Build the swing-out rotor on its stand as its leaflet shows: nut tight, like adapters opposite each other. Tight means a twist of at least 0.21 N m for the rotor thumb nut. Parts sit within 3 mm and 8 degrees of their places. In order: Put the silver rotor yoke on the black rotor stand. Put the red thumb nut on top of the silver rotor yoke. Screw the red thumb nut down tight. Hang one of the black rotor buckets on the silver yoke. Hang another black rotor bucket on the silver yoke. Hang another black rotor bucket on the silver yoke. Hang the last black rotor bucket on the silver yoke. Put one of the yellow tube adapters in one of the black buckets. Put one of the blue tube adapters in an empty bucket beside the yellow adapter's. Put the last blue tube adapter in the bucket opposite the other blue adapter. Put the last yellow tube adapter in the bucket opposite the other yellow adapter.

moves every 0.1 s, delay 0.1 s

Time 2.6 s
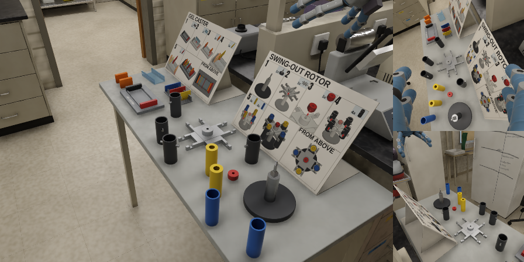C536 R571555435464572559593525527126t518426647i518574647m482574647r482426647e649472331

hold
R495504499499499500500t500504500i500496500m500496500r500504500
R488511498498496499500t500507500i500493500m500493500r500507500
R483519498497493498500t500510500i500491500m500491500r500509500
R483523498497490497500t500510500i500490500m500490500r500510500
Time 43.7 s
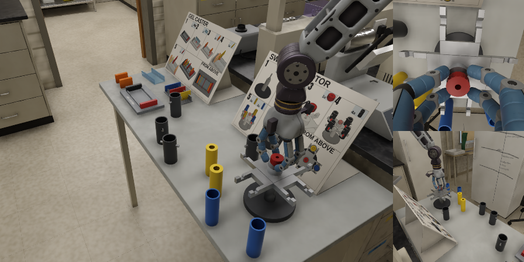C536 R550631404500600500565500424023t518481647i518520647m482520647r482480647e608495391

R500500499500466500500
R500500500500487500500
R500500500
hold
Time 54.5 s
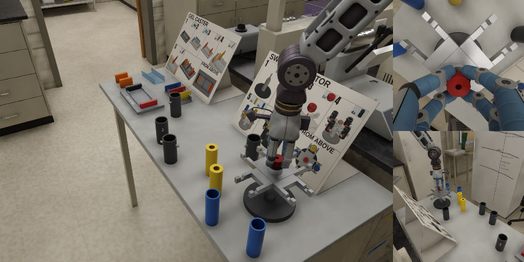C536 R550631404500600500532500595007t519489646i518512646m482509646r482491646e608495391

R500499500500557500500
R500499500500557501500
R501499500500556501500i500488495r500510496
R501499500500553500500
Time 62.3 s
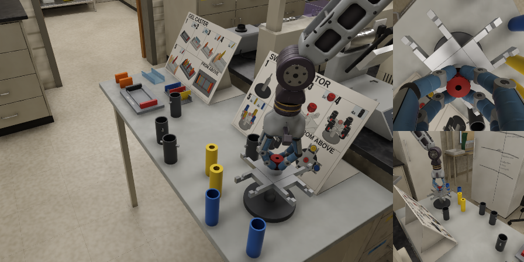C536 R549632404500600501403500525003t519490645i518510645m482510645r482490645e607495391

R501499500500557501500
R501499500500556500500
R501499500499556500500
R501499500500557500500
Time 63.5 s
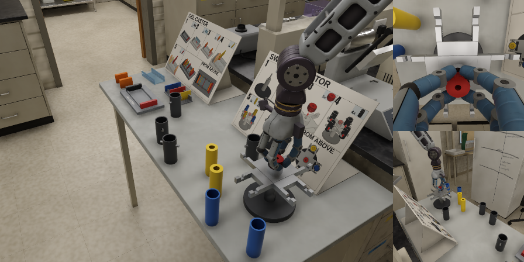C536 R550632404499600500592500540003t519490645i518509645m482510645r482490645e607495391

R500499499500534500500
hold
R500499500500502500500
hold
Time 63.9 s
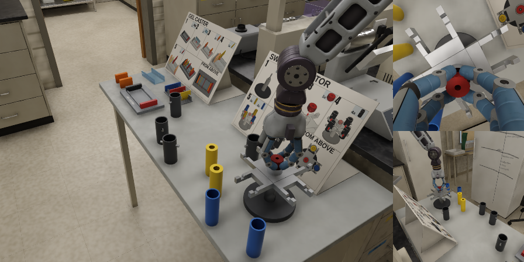C536 R550632404500600500600500501003t519490645i518509645m482510645r482490645e607495391

hold
Rt499502498i500494497m500495498r500506497
R500499500500499500500t499496500i500503500m500504501r500497500
Rt499492501i500510501m500509502r500492501
R500499500500499500500t500492502i500510502m500510502r500491502
R500500500500498500500t500493502i500510502m500509502r500492502
R500500500500494500500t500497501i500504501m500504501r500496501
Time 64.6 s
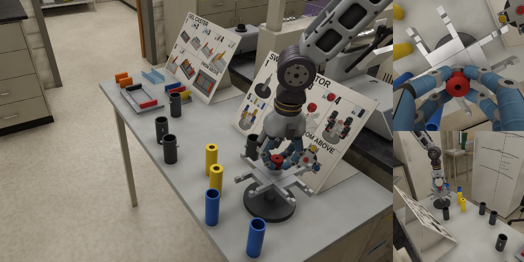C536 R550631404500600500600500502018t518482646i518517646m482517646r482483646e607495391

R500500500500475500500i500501500m500501500r500499500
R500500500500455500500t500501500m500499500r500501500
R500500500500446500500
R500500500500444500500i500499500
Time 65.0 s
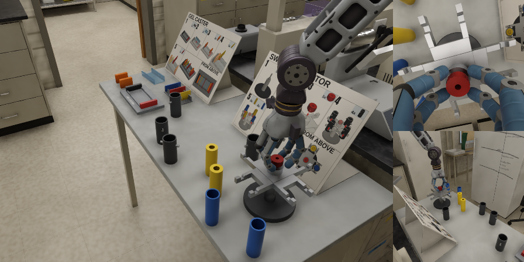C536 R550631404500600500593500536025t518480647i518520647m482520647r482480647e607495391

R500500500501444500500
R500500500501444499500
R500500500500443499500
R500500500500443500500
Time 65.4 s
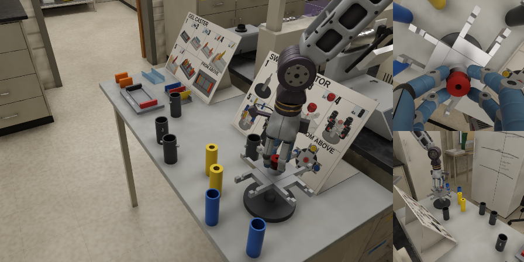C536 R550631404500600501538499593023t519481647i518520647m482520647r482480647e607495391

R500500500500444500500
R500500500500444500500
R500500500500443500500
R500500500500443500500
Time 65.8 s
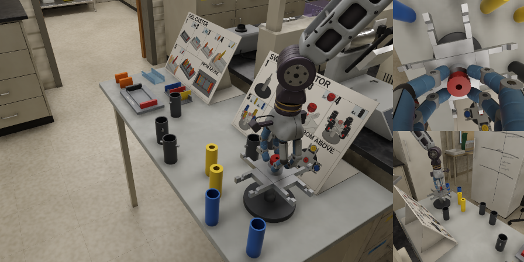C536 R550631404500600500457500590023t519481647i518520647m482520647r482481647e607495391

R500500500500443499500
R500500500501444499500
R500500500501444500500
R500500500500443500500
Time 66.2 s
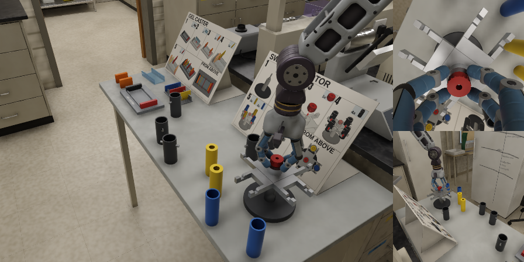C536 R550631404500600500405500530023t519481647i518520647m482520647r482481647e607495391

R500500500500443500500
R500500500500444500500
R500500500500444499500
R500500500500444499500
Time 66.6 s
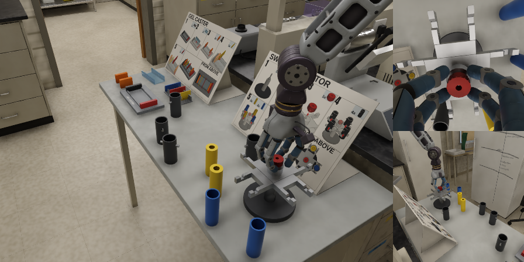C536 R550631404499600500413500450023t519481647i518520647m482520647r482481647e607495391

R500500499500443500500
R500500500500443500500
R500500500501444500500
R500500500501444500500
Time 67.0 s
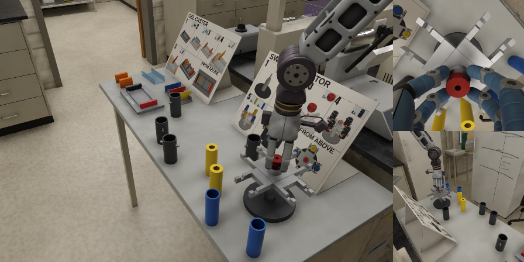C536 R550631404500600500478500402023t519481647i518520647m482520647r482481647e607495391

R500500499500443500500
R500500500500443499500
R500500500501444500500
R500500500500447500500
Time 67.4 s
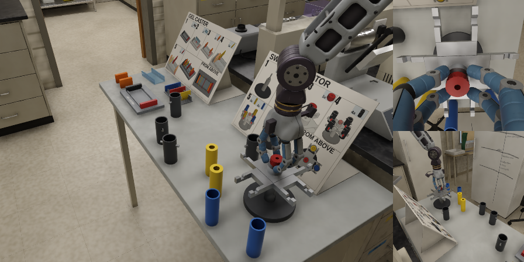C536 R550631404500600500557500418023t519481647i518520647m482520647r482481647e607495391

R501500500500466500500
hold
R500500500500498500500
hold
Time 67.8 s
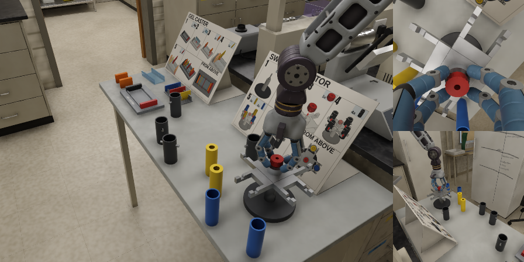C536 R550631404500600500590500456023t519481647i518520647m482520647r482481647e607495391

hold
R500500500500501500500t500503500i500497500m500497500r500503500
Rt500506500i500494500m500494500r500506500
R500500500500502500500t500506500i500494500m500494500r500506500
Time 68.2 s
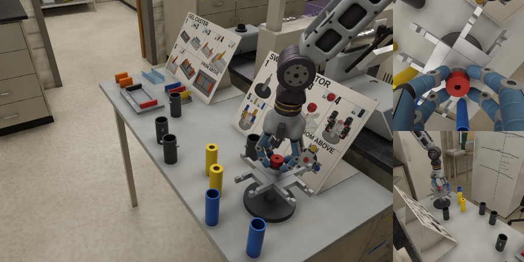C536 R550632404500600500590500455021t519481647i518519647m482519647r482481647e607495391

R500500500500506500500t500506500i500494500m500494500r500506500
R500500500500524500500t500503499i500497499m500497499r500503499
R500500500500542500500t500507497i500492497m500492497r500508497
R500500500500551500500t500508497i500490496m500491496r500509496
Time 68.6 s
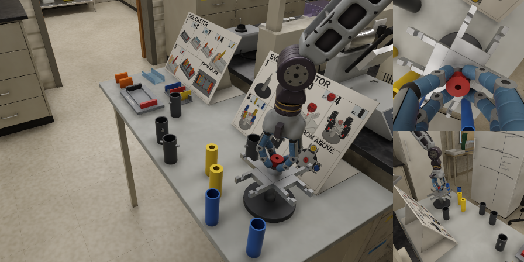C536 R550632404500600500582500442010t519487648i518513647m482513647r482487647e607495391

R500500500500553500500t500508497i500490496m500491496r500510496
R500500500500554500500t500508496i500490495m500490495r500511495
R500499500500554500500t500508496i500488495m500489495r500512495
R501499500500554501500
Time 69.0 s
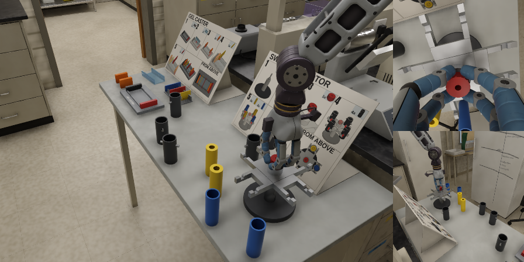C536 R550632404500600500519500402005t519489646i518511646m482510646r482489646e607495391

R501499500500554501500t499509497i500488495m500488496r500513495
R500499500499554500500
R500499500499553500500i500488495m500488495
R500499500500553500500
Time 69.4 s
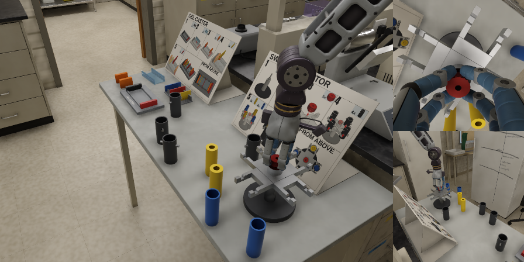C536 R549632404500600500444500417004t519490646i518510646m482510646r482490646e607495391

R500500500500554500500t499507497i500489496m500490496r500510496
R500500500500554500500t499506497i500491496m500491496r500509496
R501499500500554501500t499505498i500492497m500492497r500508497
R501500500500553501500m500493497
